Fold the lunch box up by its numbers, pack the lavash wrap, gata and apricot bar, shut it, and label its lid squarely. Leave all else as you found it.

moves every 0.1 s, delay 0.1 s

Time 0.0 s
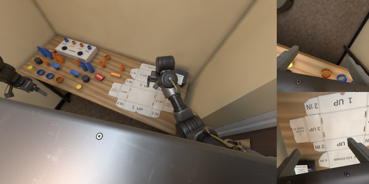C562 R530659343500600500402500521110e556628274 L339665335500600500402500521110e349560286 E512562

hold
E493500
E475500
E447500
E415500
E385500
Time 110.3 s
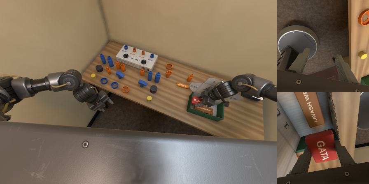C562 R605682328476597510462500408053e645581274 L455672320529596506585472545060e377594303 E504562

R538530491 L533495530519552498500
R518540498500499499500 L533496529520551498500
R504538501 L533495529522552498500e522494521
R500526502 L532495530523551498500
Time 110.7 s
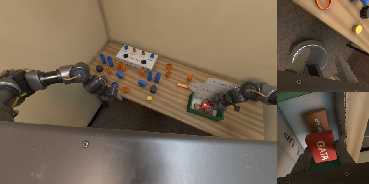C562 R618692325475596509465500406053e644585273 L466671330535594506592467480060e384594309 E504562

R500513500 L532495529523551498500
R499504500500500500515 L533495528523550498500
R500500499 L533495528524550498500
L530495526522546498500
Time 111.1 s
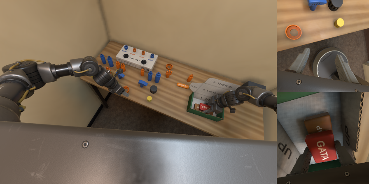C562 R619700325476597509465500406053e641589275 L479669342542590508554481418060e394591317 E504562

L518497517514529499500
hold
L500500500501502500500
hold
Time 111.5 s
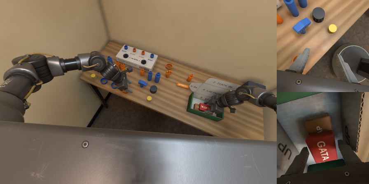C562 R618700325476597509465500406068e641589275 L487668349546588507515500401060e400588322 E504562

hold
hold
R500496500
R499476500
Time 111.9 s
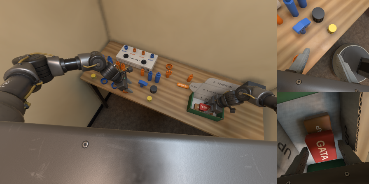C562 R618700325476597509465500406068e641589275 L487668349546588506514500401060e400588322 E504562

R496454499500499499500
R484446493500495497500
R468455486499489494532
R455472482498481491500
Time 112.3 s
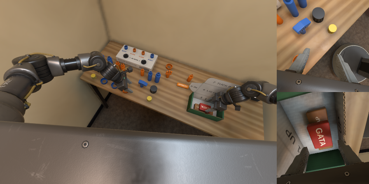C562 R615683324478597508469501405068e647579271 L487668349546588507514500401060e400588322 E504562

R448484482498475488500e488500526
R447493483498471485500
R453497485498472485500
R470499491498481490500
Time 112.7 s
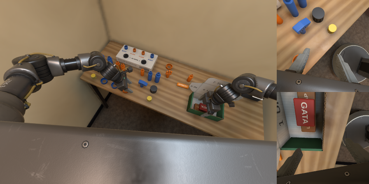C562 R595677316494600501502501400100e640581283 L487668349546588506514500401060e400588322 E504562

R488500496499492496500
hold
hold
hold
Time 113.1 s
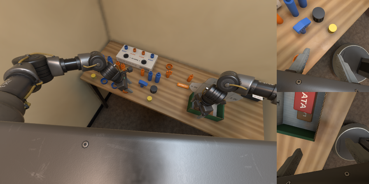C562 R590677315500600500514500401100e638583287 L487668349546588507514500401060e400588322 E504562

B500500497
R499500500 B500500486
B500500471
B500500454
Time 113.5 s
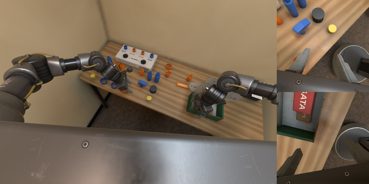C562 R591677315500600500514500401100e639583284 L488668349547588506514500401060e403588323 E504562

R503501498 L503499499 B500500442
L503499500 B500500433
B500500426
L500500500 B500500424
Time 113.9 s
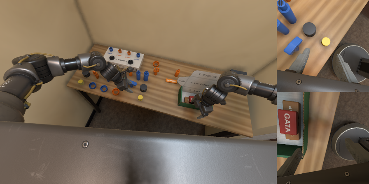C562 R590677314500600500514500401100e639583282 L488668349546588506514500401060e403588325 E504562

R500499499 B500500425
B500500429
B500500437
R499500501 B500500448
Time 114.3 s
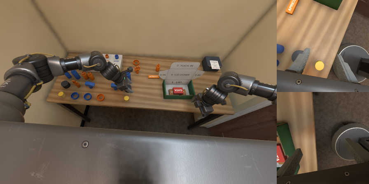C562 R591677314500600500514500401100e639582283 L488668349546588506514500401060e403588325 E504562

B500500462
L498500500 B500500477
R498499501 L497500500 B502500491
R498499501 B511500500
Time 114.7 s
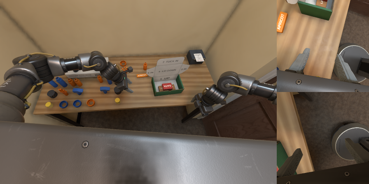C562 R590677315500600500514500401100e638583286 L487668349546588507514500401060e400588323 E504562

B525500501
B540500500
B552500500
B560500500
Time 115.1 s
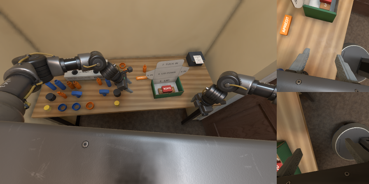C562 R590677316500600500514500401100e638583291 L488667350546588507514500401060e401588327 E504562

B564500500
B562500500
B556500500
B548500500
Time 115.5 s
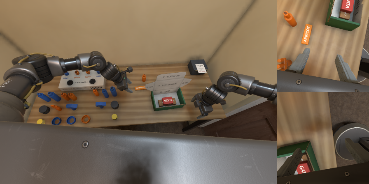C562 R590677314500600500514500401100e638582285 L487668349546588506514499401060e400588321 E504562

B535500500
B521500500
hold
hold
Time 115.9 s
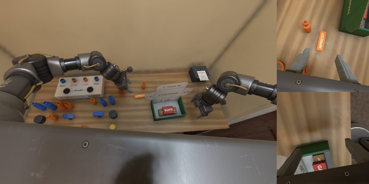C562 R590678314500600499514499401100e637582284 L487668348546588506514499401060e400588320 E504562

hold
hold
hold
hold
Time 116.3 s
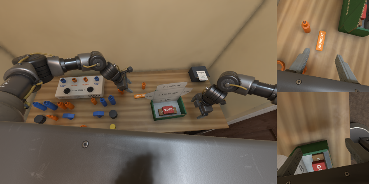C562 R590677315500600500514500401100e638583287 L487667350546588507514500401060e400588323 E504562

hold
hold
hold
hold
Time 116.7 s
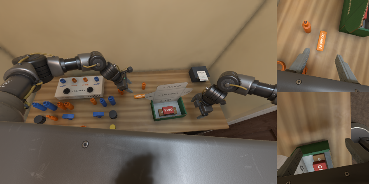C562 R590677315500600500514500401100e638583287 L487668349546588507514500401060e400588323 E504562

hold
R492504511498500513500 L510517503
R483506520496500527500 L520533504
R480507527495500535500 L527544503
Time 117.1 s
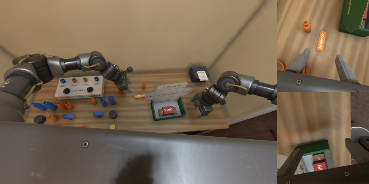C562 R589678316495600499514499401100e638583286 L488669350546588507515500401060e402589322 E504562

R480506527496500534500 L528543504
R487504519498500523500 L527543505
R493501508 L524540504
L515526502
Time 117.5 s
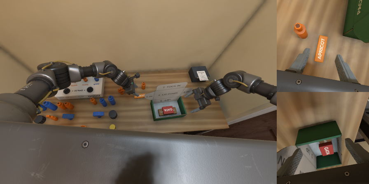C562 R581680325454589493514499401100e637586284 L500689351546588506514499401060e420601321 E504562

hold
L500500500501499500500
hold
hold
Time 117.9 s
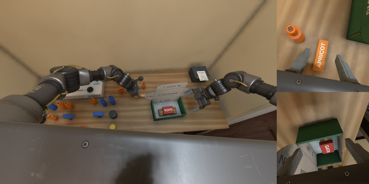C562 R582680326454588493514500401100e638586284 L503693352546588507515500401060e423602321 E504562

L500515501500500500497
L500529500500500500496
L500534499
L500526500500500500497
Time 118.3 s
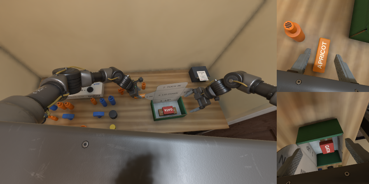C562 R582680325454589493514500401100e638586284 L503699352546588507515500401056e426605319 E504562

L500515500
L499506500500500500497
L500501500
L500500500501500500497
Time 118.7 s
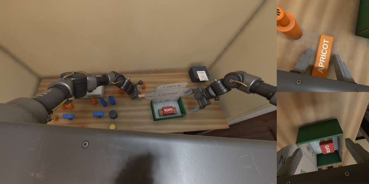C562 R582680325454589493514500401100e638586284 L503706352546588506515499401050e430608317 E504562

hold
L500499500500500500497
hold
L500500500500500500497
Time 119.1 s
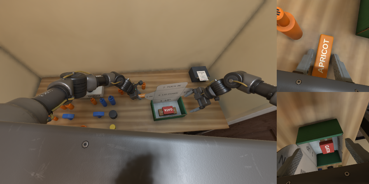C562 R582680325454589493514500401100e638586284 L503706352546588507515500401044e430608317 E504562

L500500500
L500500500500500500497
hold
L500500500500500500497
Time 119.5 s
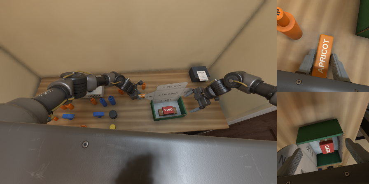C562 R582680325454589493514500401100e638586284 L503706352546588507515500401038e430608317 E504562

hold
L500500500500500500497
hold
L500500500500500500497
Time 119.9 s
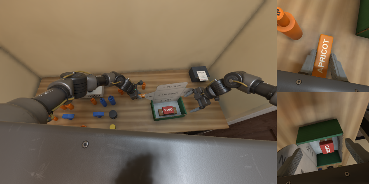C562 R582680325454589493514500401100e638586284 L503706352546588507515500401031e430608317 E504562

hold
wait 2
L489479498
L479461493
L471459477
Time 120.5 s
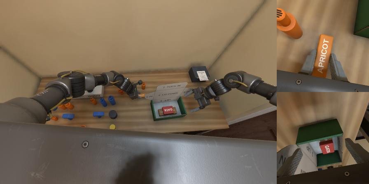C562 R581680325454588493514500401100e637586284 L500701352546588507515500401031e427607318 E504562

L473473456
L484479440
L498478435
L509478433
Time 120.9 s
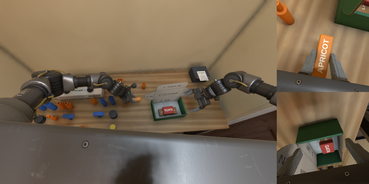C562 R582680325454589493514500401100e638586284 L493690335546588507515500401031e407603315 E504562

L513479435
L527481445
L541485459
L558492482
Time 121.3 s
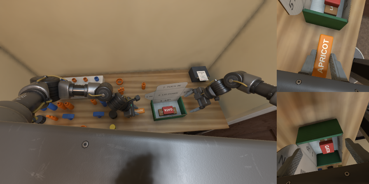C562 R582680325454589493514500401100e638586284 L503681310547588507515500401031e408608312 E504562

L565499503
L570502515
L568502518
L567502519
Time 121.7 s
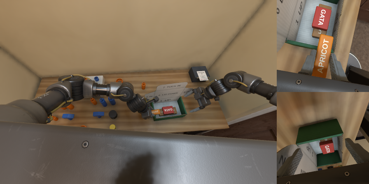C562 R581680325454588493514500401100e637586283 L529682313546588507514500401031e434610315 E504562

L565504519
L552515516
L537526514500501500500
L518530509
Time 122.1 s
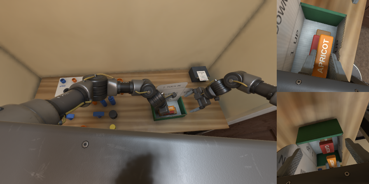C562 R581680325454589493514500401100e637586284 L550687319546589506514500401031e457608313 E504562

L506524505
L498515501
L497506501501499499514
hold
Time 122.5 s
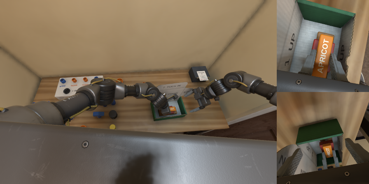C562 R582680325454589493514500401100e638586284 L552694321546588506514500401031e462610311 E504562

L499500500500500500500
hold
hold
hold
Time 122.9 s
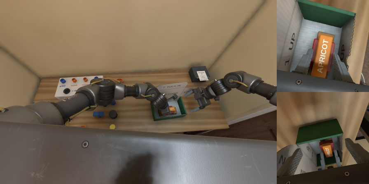C562 R582680325454588493514500401100e638586284 L552694321546588506514500401045e461610311 E504562

R496515502 L493478496500499500460
R492529504 L484458491499497500460
R492533503 L466456486497494499460
R496524502 L450472483494489499460
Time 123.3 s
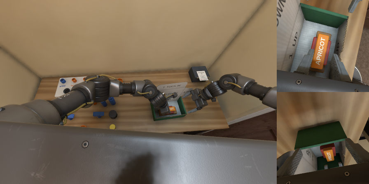C562 R579689327454588493514499401100e633591286 L546682318547588507518498402027e451608315 E504562

R499513500 L439483485488479499500
L439486489483469498500
R500509499500500499500 L444490496478461498500
L452492500477458497500
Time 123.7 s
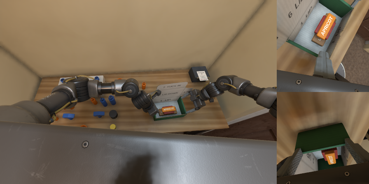C562 R580690328453588493514500401099e633592287 L526676313547588507546483413000e434611315 E504562

L461494504476456497500
L468495506476455497500
L475497509476455498500
L481498511476456498500
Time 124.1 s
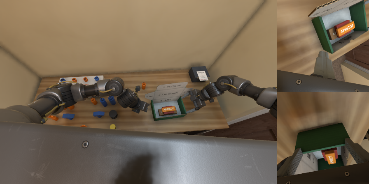C562 R580690328453588493514500401099e633592287 L510674315547588507586457471000e415616307 E504562

L485498513476456497500
L488499512476456497500
L490499513476456497500
L493499512476456497500
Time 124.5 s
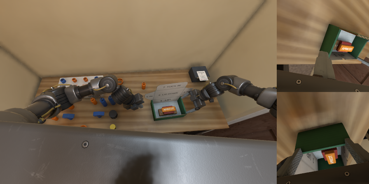C562 R580690327453588493514500401099e633592287 L504673319547588506581455538000e411617304 E504562

L495499513476455497500
L497500512476455497500
L499500512477456497500
L500501512477456498500
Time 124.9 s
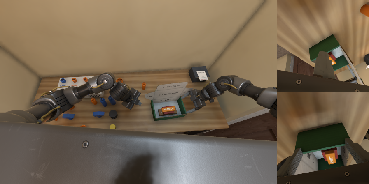C562 R580690327453588493514500401099e633592287 L502672323547588507545470584000e411619302 E504562

L501501512476456498500e506501501
L502500516478459497500e505497506
L503499532485473498500
L506500545494488499500
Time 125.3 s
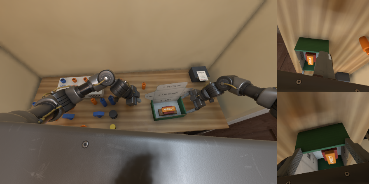C562 R580690328453588493514500401099e633592287 L502672328547588507491497600000e413619302 E504562

L523500540
L537501523500500500500
L533500508
L516500503
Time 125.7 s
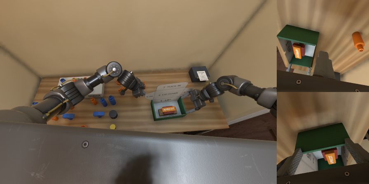C562 R580690327453588493514500401099e633592287 L512672341547588506486500599000e423616309 E504562

hold
hold
hold
hold
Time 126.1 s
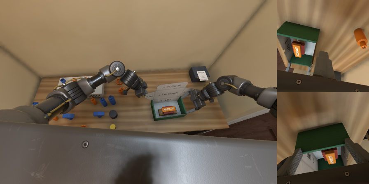C562 R580690327453588493514500401099e633592287 L514672341547588507486500599000e427616310 E504562

hold
L502501502
hold
hold
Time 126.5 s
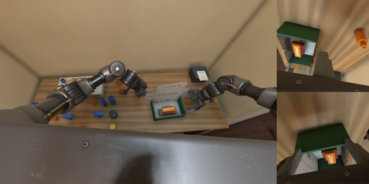C562 R580690327453588493514500401099e633592287 L514672341547588507486500599000e427616310 E504562

hold
L503501485502499501500
L506502470504499501500
L511503464507498501500
L515503473510498501500
